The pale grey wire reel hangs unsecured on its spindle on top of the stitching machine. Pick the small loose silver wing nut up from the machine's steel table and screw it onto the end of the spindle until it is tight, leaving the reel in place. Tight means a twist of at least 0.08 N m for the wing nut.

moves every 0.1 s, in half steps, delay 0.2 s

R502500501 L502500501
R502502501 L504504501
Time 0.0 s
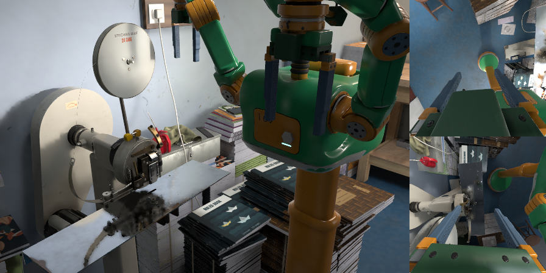C522 R487553538500600499568500426080e500517495 L535554389500600500432500573080e576519407

R504510499e500510500 L504510501e500512500
R504522499e502524499 L504520499e498524501
R504532499e500534500 L502532499e496534501
R502540499e499540498 L502542499e502540499
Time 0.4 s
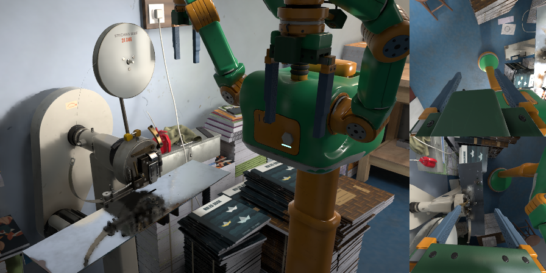C522 R487556538500600499568500426080e500519495 L535556389500600499432500573080e576522407

R502548501e499544496 L502550501e507542496
R502550501e496544495 L504552501e508542498
R504544501e499542498 L504544501e502542499
R504544501e499542498 L504542501e500542500
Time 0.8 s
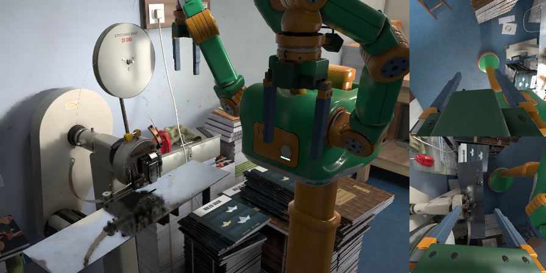C522 R486566538500600499568500426080e500528494 L535567389500600500432500573080e577530406

R502540499e500542500 L502540501e498542501
R502540499e500542500 L502540501e498542501
R502542501e500542500 L502542499e499542498
R502540501e500540500 L502540499e500540500
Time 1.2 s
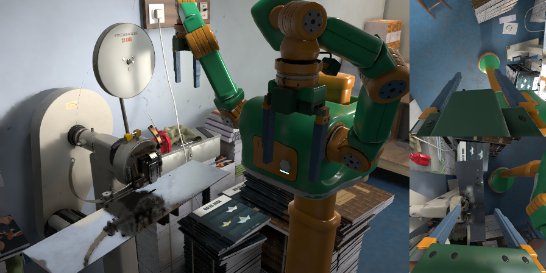C522 R486575537500600499568500426080e500537494 L535576389500600500432500573080e577539406

R504540499e499540498 L504542501e500540500
R504538499e500542500 L504540501e500542500
R504540501e500542500 L502540501e498542501
R502540501e500542500 L502540499e498542501
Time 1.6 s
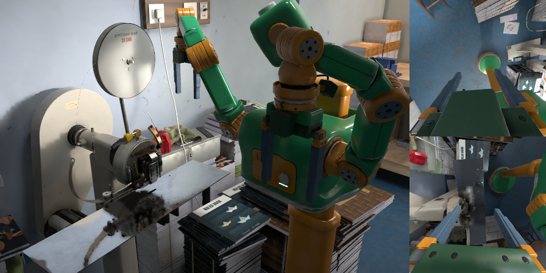C522 R487584537500600499568500426080e500546494 L535585389500600500432500573080e577548406

R502540499e500542500 L502542499e500542500
R502542499e500542500 L502544501e502542499
R502540501e500542500 L504540501e500542500
R502540501e500542500 L504540501e498542501
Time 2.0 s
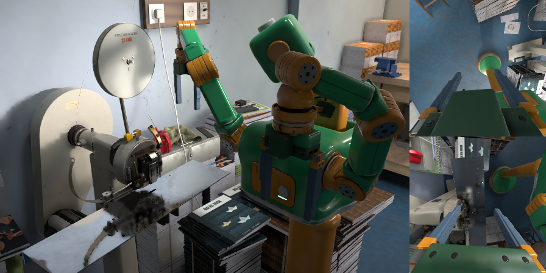C522 R486593537500600499568500426080e500555494 L535594389500600500432500573080e577557406

R504542501e500542500 L502542501e500542500
R502542499e499542498 L502542499e498542501
R502534499e501540502 L502534499e494542502
R502524499e502538506 L502526501e490540503
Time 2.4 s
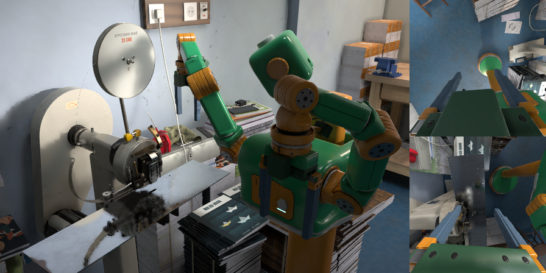C522 R487602538500600499568500426080e500564494 L535603389500600499432500573080e577566406

R502514501e502524506 L502516501e494524502
hold
hold
hold
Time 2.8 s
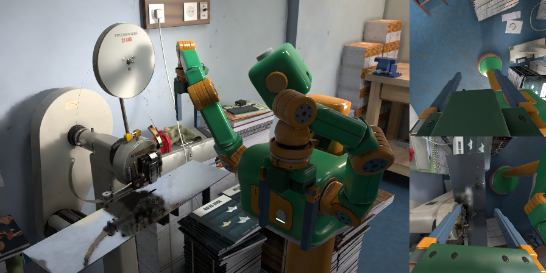C522 R486605538500600499568500426080e500569495 L535606389500600500432500573080e576572407

hold
hold
Re493504498
Re483510499
R499506496502498499474
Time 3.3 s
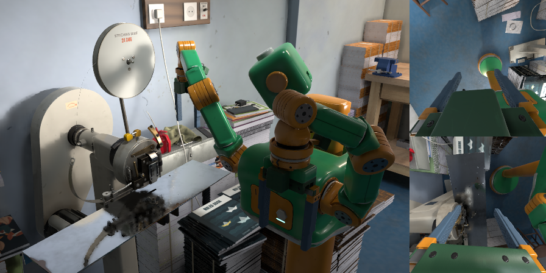C522 R486605537500600499568500427080e500569495 L535606389500600500432500573080e576572407

R479526473511480501500
R458550450523460501500
R450562436529452498500
R451566433528450496500
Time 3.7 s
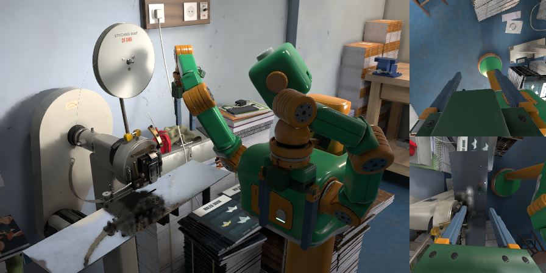C522 R482611532499600508578506438054e496574484 L535606389500600499432500573080e576572407

R452570437527450494500
R456572442527452492500e512580413
R458572448524454489500e506590429
R459572454523456487500e494612445
